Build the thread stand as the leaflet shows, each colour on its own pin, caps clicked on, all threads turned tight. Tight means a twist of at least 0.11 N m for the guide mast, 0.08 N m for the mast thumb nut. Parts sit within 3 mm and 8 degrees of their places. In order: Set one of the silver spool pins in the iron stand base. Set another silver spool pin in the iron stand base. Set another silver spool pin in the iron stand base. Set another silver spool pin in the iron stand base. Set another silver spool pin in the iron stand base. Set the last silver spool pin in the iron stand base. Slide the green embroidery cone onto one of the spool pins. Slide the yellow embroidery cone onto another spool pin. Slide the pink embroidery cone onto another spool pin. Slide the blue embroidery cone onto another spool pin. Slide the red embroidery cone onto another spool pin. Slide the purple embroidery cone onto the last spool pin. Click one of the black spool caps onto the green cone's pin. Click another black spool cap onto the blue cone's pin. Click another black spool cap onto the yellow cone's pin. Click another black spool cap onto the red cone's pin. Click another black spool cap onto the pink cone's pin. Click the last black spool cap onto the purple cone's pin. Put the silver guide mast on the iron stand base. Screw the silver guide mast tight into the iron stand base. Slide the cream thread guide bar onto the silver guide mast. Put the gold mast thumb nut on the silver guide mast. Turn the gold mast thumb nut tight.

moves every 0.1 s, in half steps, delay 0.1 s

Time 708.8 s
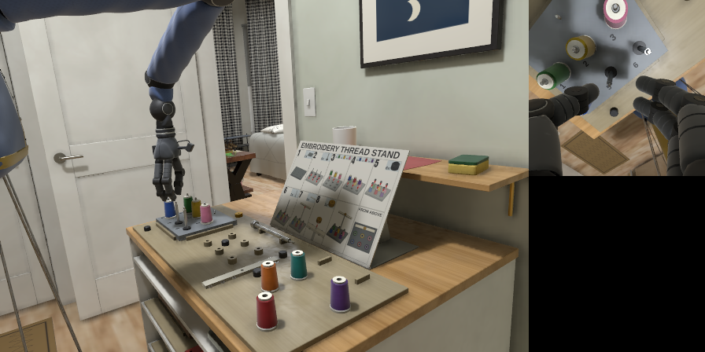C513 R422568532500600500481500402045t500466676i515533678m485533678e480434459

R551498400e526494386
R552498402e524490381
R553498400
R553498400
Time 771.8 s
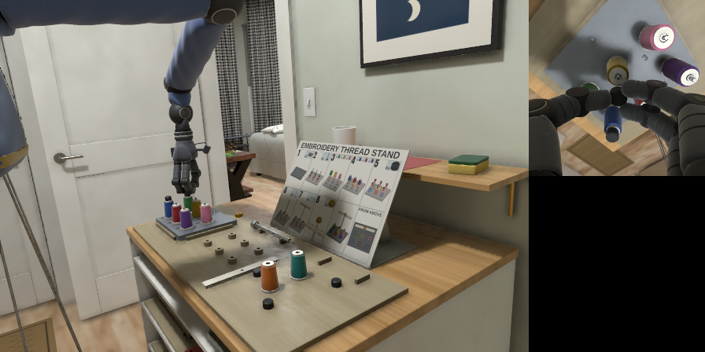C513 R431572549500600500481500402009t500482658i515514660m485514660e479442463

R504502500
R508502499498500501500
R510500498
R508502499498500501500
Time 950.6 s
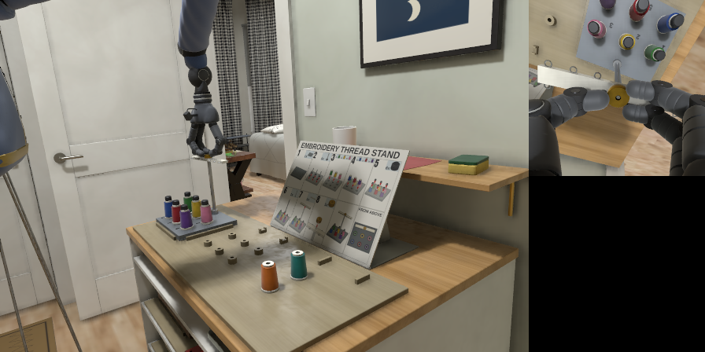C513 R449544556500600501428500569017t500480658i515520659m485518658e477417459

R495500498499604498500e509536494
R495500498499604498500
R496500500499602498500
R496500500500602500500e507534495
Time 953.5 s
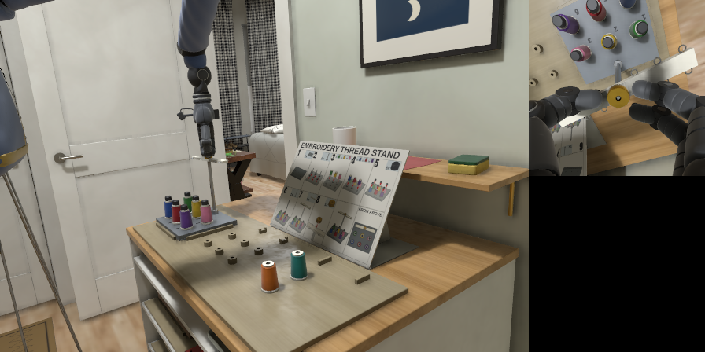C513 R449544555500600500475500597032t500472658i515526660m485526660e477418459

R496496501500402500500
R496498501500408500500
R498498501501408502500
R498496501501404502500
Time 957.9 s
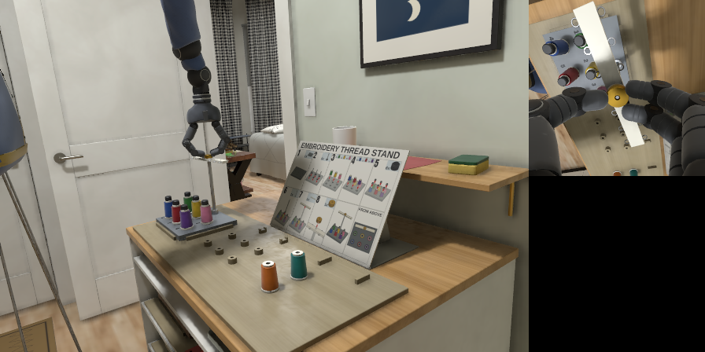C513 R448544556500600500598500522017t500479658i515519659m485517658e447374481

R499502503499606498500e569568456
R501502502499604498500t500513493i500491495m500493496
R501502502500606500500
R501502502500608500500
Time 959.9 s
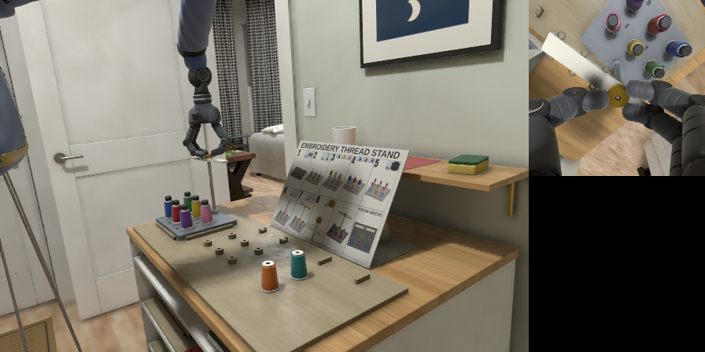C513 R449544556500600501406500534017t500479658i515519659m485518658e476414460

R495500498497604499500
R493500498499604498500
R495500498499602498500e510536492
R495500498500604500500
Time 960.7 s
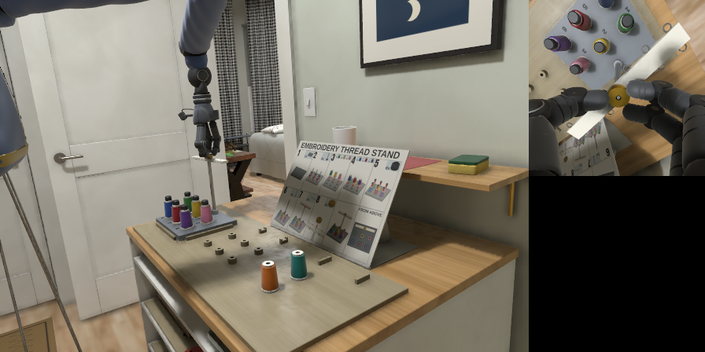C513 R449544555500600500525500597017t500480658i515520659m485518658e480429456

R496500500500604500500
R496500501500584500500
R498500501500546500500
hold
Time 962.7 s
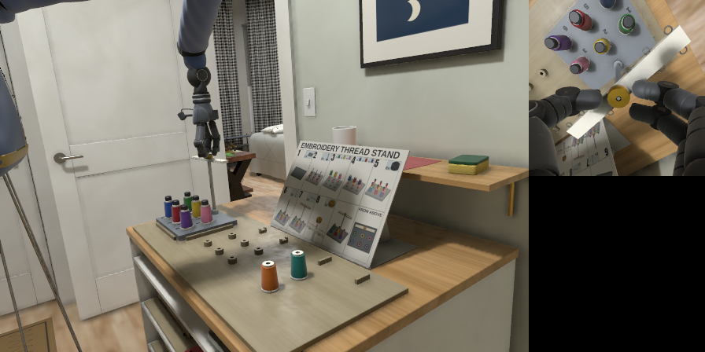C513 R448544555500600500505500600032t500472658i515526660m485526660e478422458

R499496503500400500500
R496498501500400500500e490472508
R496498501500404500500
R498496501500408500500
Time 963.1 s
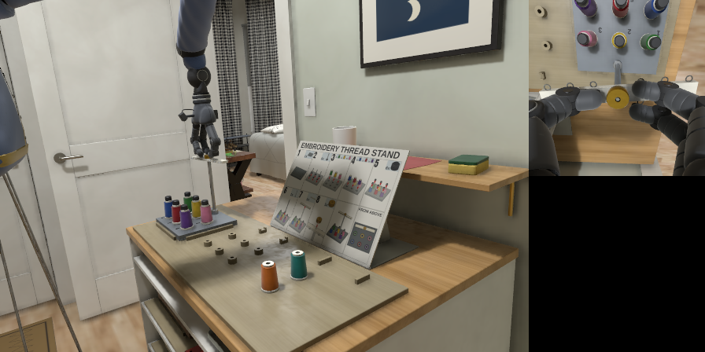C513 R449544556501600500438500578032t500472658i515526660m485526660e476415460

R498498501498410501500e497490503
R498496501501406502500
R498500501501400502500
R498498501500396500500e484466515
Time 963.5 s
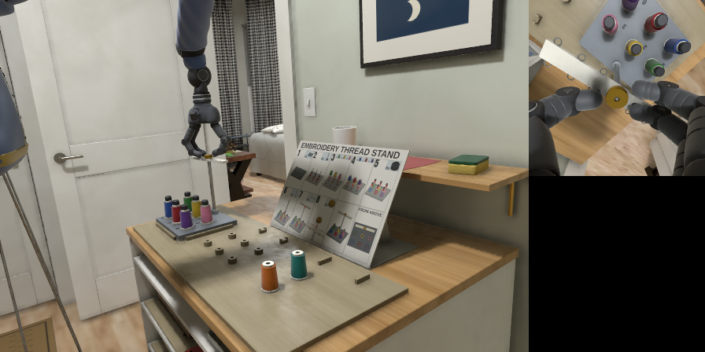C513 R449544556500600500403500522032t500472658i515526660m485526660e474411461

R496496501500396500500
R496496501500396500500e479460517
R497498499500396500500
R498496501500394500500
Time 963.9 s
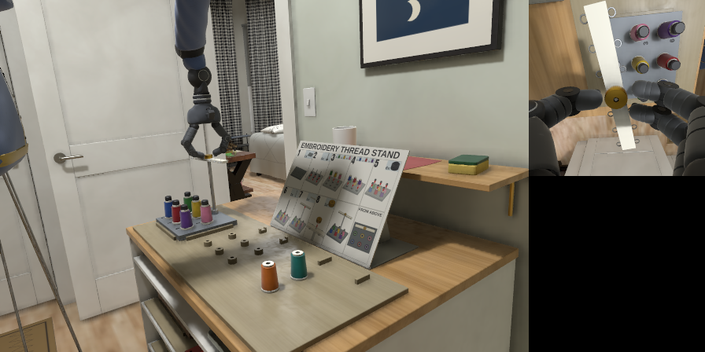C513 R449544556500600500414500449032t500472658i515526660m485526660e471403464

R498496501500394500500e479464517
R499498503501394502500
R499498503501394502500e476464520
R496498501501396502500
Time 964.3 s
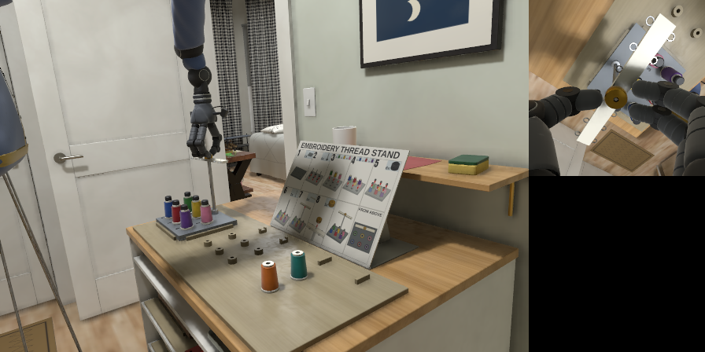C513 R449544556500600500473500404032t500472658i515526660m485526660e466394468

R496496501502396499500
R498498501502396499500e470466523
R498498501500394500500
R496496501501394502500
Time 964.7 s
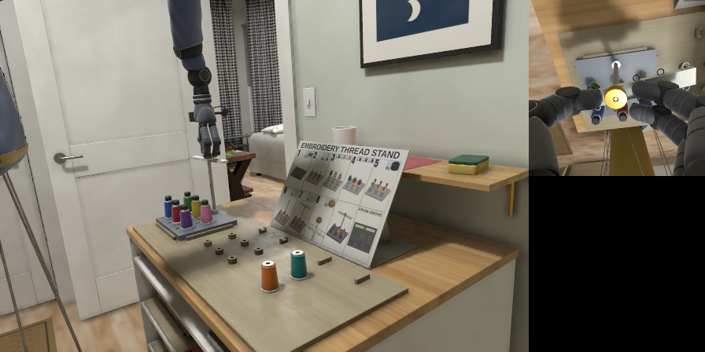C513 R449545556501600500547500412032t500472658i515526660m485526660e460386472

R496496501501394502500e467470526
R498498501500396500500
R498498501500396500500
R498496501500414500500
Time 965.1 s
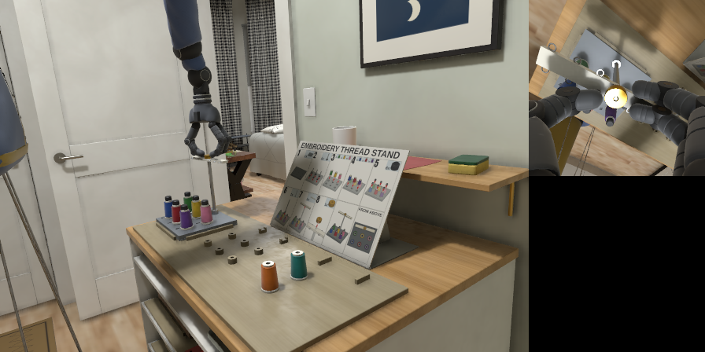C513 R449545556500600500595500469032t500472658i515526660m485526660e452379478

R498496501500454500500
hold
hold
R498500501t500505500i500497500m500497500
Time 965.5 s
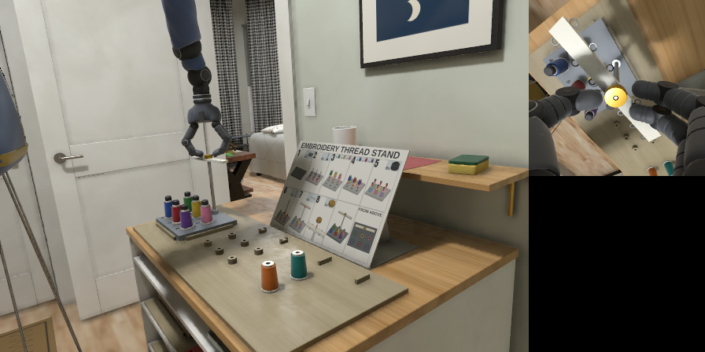C513 R449544556500600500600500499032t500472658i515526660m485526660e448375481

R496502501500500500500t500513500i500489500m500489500e515516494
Ri500488500m500488500
Rt500500499i500501500m500501500
Rt500502497i500501498m500502498
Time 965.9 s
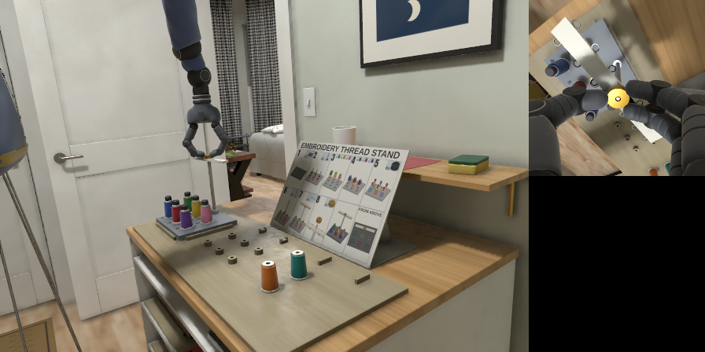C513 R448545556500600500600500499017t500478660i515518661m485518661e449377480

Rt500508493i500497495m500497495
Rt500512493i500492495m500492495
hold
Rt500514494i500491497m500491497
hold
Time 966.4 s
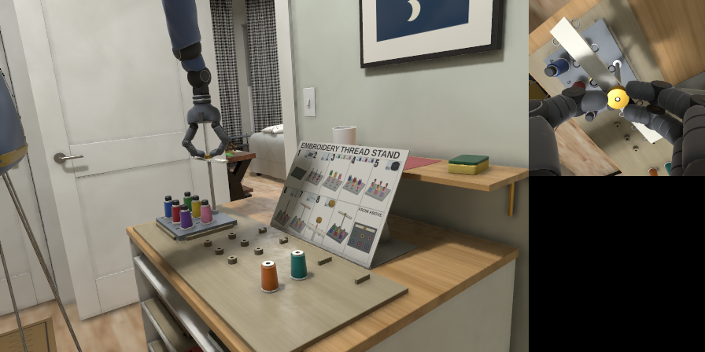C513 R448545556500600500600500499018t500478657i515519658m485518657e449377480

hold
R498498501i500490496
Rm500491496
R498500501
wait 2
R500500500e513514495
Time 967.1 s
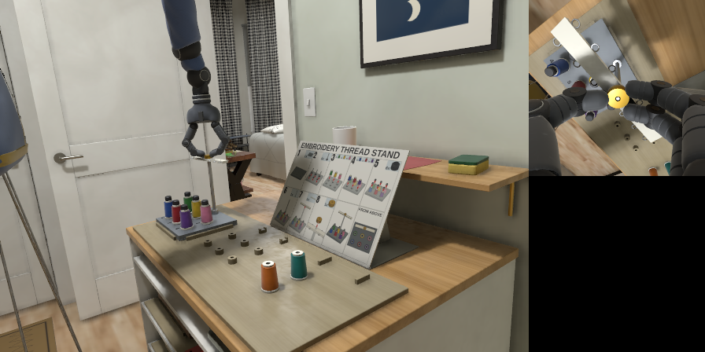C513 R448545556500600500600500499017t500479658i515519659m485519658e449377480

R502502499500506500500e528528485
R502502499500542500500e547544471
R502502499500580500500
R502502499500600500500
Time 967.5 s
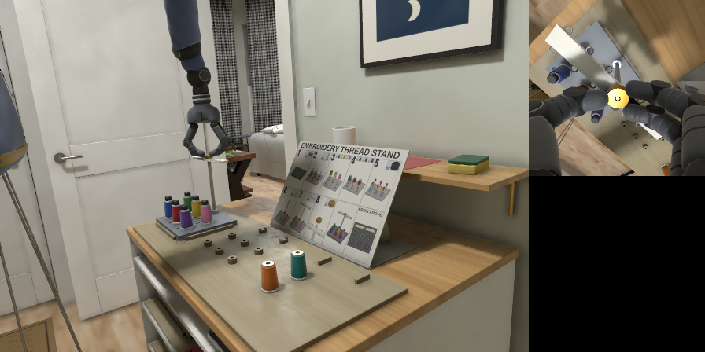C513 R448545556500600500598500480017t500479658i515518659m485518659e454380477

R501502497500604500500
R499502498498606501500e534544478
R499502498498606501500
R499502498497606499500
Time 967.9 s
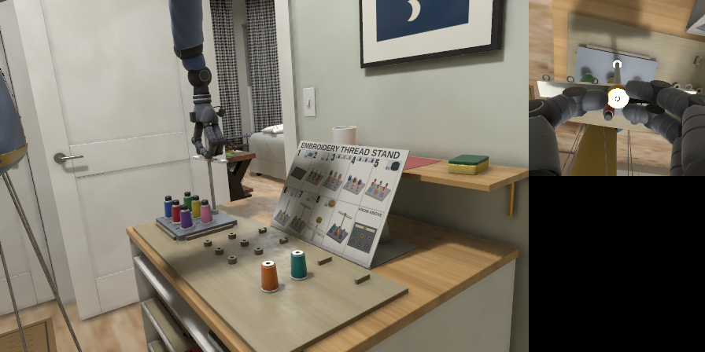C513 R448545556500600500558500419017t500479658i515518659m485518659e462389471

R499502496499604498500
R499502496499604498500e527542481
R499502496499606498500
R499502496499606498500
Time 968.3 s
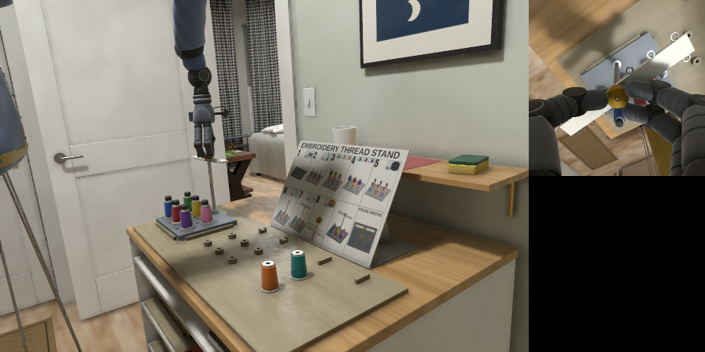C513 R449545556500600500488500401017t500479658i515518659m485518659e467397467

R497502497500604500500e524546484
R497502497500604500500
R497502497498606501500
R497502497497606499500e518548491
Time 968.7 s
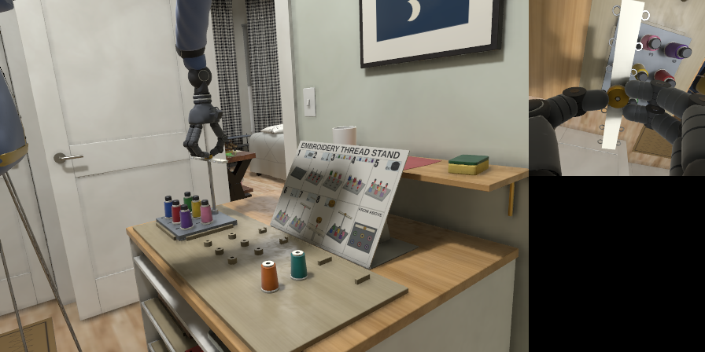C513 R449545556500600501423500436017t500479658i515518659m485518659e472405463

R495502498499602498500
R495502498499580498500e510530494
R497502497500556500500
R495502498498544501500e501504502
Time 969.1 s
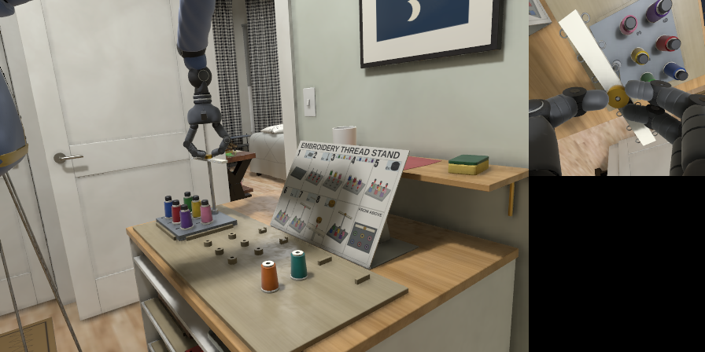C513 R449545556500600500400500494017t500479658i515518659m485518659e475412461

R495502498499542498500
R495502498499542498500
R495502498500542500500e505514496
R495502498498542501500
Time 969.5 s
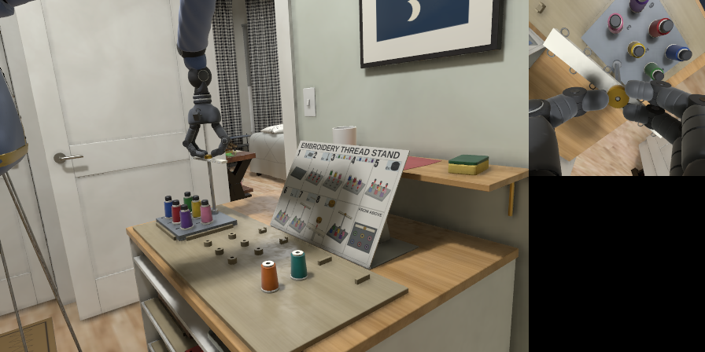C513 R449545556500600501403500524017t500479658i515518659m485519659e476413460

R495502498497542499500
R495502498499542498500
R495502498499542498500
R495502498499544498500
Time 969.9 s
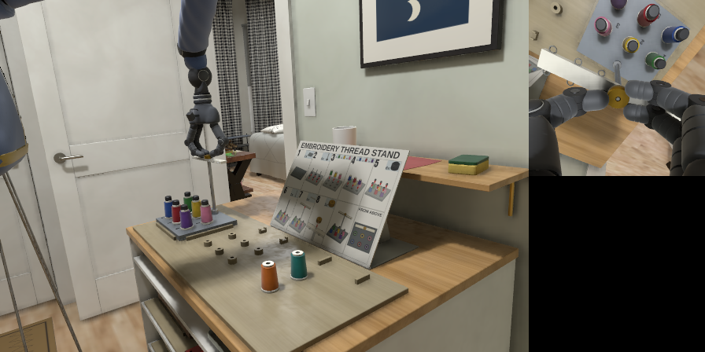C513 R449545556500600500414500551017t500479658i515518659m485519659e476416460

R496502500500544500500
R496502500500542500500
R496502500498542501500e503516501
R496502500497544499500i500491495m500488495
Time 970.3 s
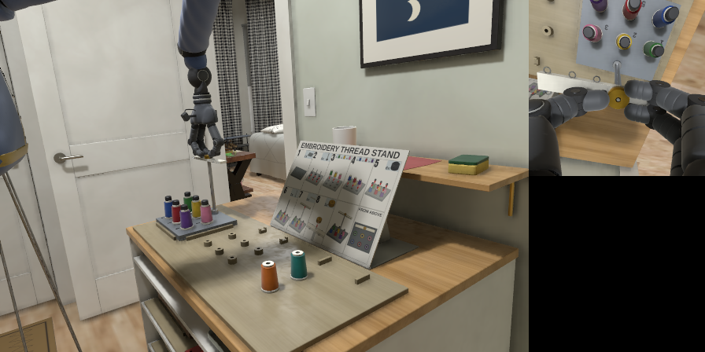C513 R449545555500600501433499574016t500480658i515517659m485520659e478419458

R496502501499544498500e503514501
R496502501500544500500e499500503
R498502501500544500500
R498502501497544499500
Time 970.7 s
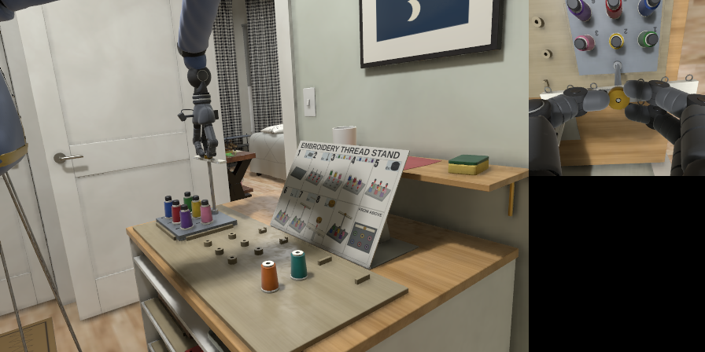C513 R448545555500600500458499591016t500480657i515517659m485521659e478420458

R498502501497544499500e503514501
R499502503500544500500e497490503
R501502502500544500500t500512495m500485493e495482504
R503502501500544500500
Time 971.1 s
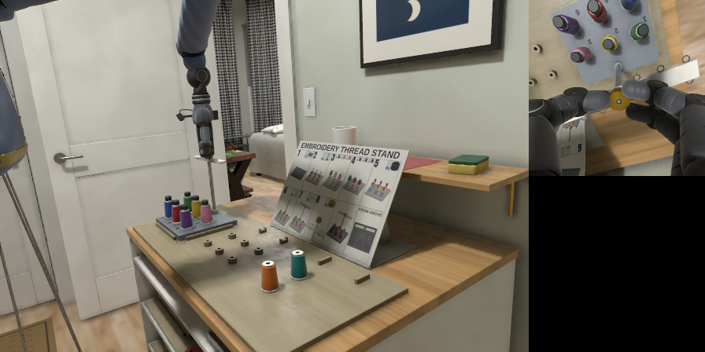C513 R448545555500600500486500599015t500480657i515514659m485522660e477420459

R503500501500544500500
R504500500500544500500i500497496m500484492e505518496
R504500500500546500500
R504500500500546500500
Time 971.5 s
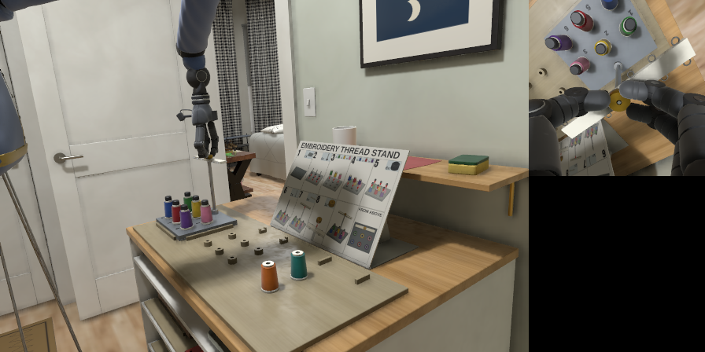C513 R448545555500600500515500599014t500481657i515512657m485523660e478420459

R504500500498542501500t500511495i500499499m500483491
R506500500498528501500
Rt500513494i500499501m500480491
hold
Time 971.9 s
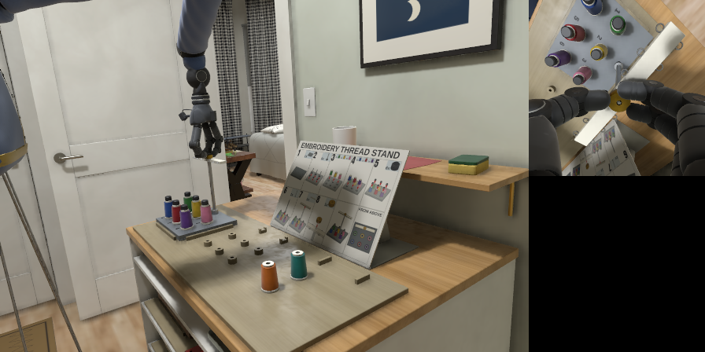C513 R447545556500600500537500593013t500481658i515510655m485523660e478423459

hold
R506500498t500507497m500489495
Rt500500499i500500499m500500499
R506498498t500498500i500502500m500501500
Rt500497500i500504500m500503500e500494496
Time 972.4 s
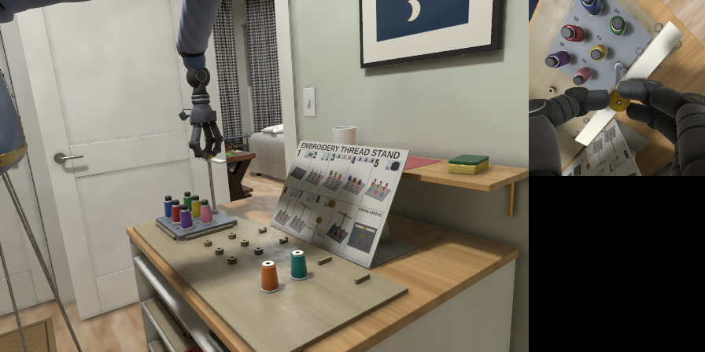C513 R447545556500600500537500593013t500481658i515509656m485523661e478423459

Rt500496500i500505500m500504500
Rt500491502i500513502m500508500
Rt500484502i500526505m500517508
R508494499t500483508i500538514m500514511
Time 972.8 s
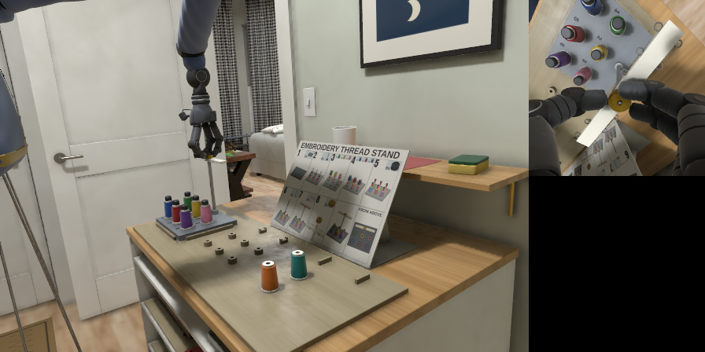C513 R447545555500600500537500593020t500476658i515511655m485527661e478422459

R506476500t500487508i500538514m500508507e495470498
R498454501i500515508m500502502e487442501
R489424500i500498502e484426493
R483408494t500498501i500491500e487434484
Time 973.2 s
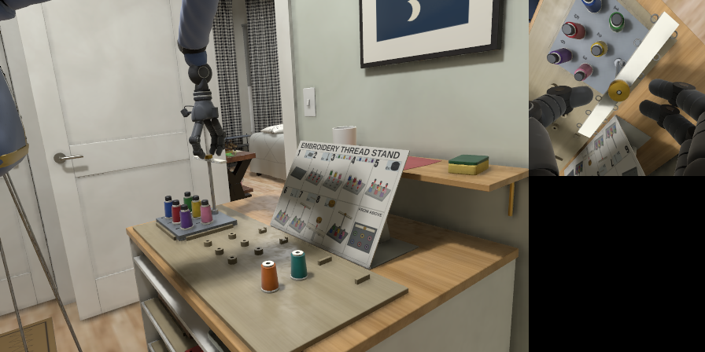C513 R449540555500600500538500592064t500459667i515549669m485540670e477415458

R470408484t500499500e492444475
R459422473t500500499
R454452471
R458478476
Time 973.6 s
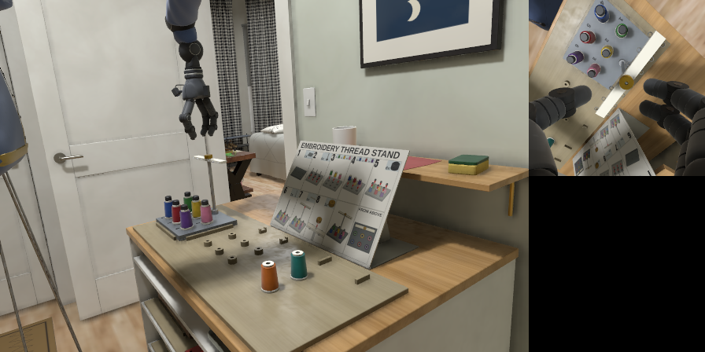C513 R444523552500600501538499593061t500458668i515541669m485540669e475402453

R473494485
R488498496
hold
R496498501
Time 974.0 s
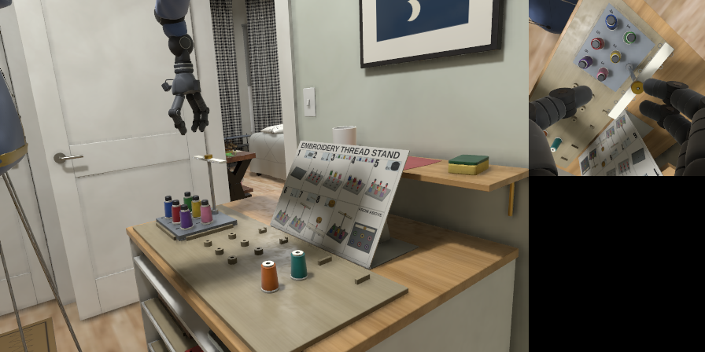C513 R438520548500600500538500593060t500458667i515541669m485540669e475401452

hold
hold
hold
R496498501
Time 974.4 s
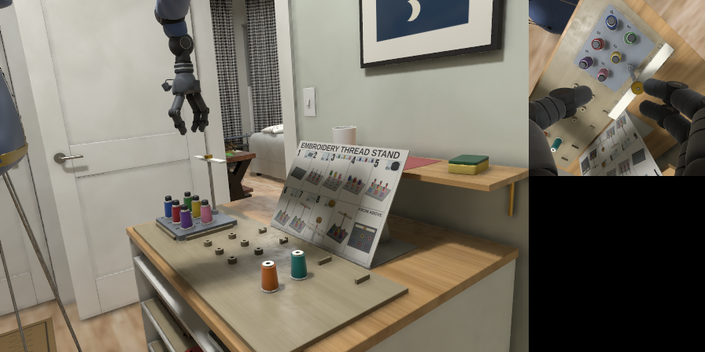C513 R438520548500600500538500593060t500458667i515541669m485540669e475401452

hold
hold
hold
hold
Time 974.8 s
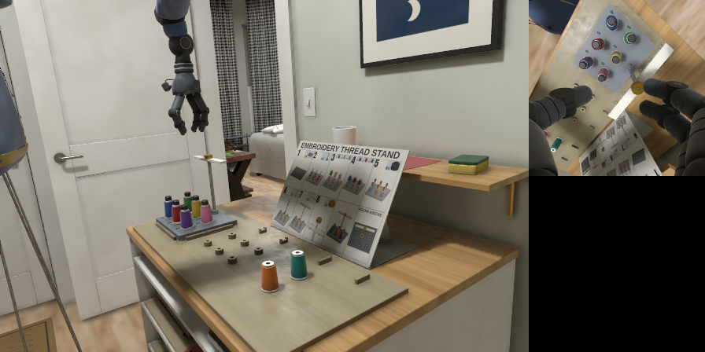C513 R438520548500600500538500593060t500458667i515541669m485540669e475401452

done
